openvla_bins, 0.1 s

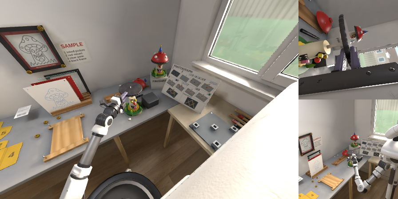R -159 -32 675, 33 -63 70, 2 -74 -67, 12. Base. Head -31 43. Camera 1416, 0 -74 -68

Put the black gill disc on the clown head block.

128 131 130 128 128 128 1 128 128 128 128 128
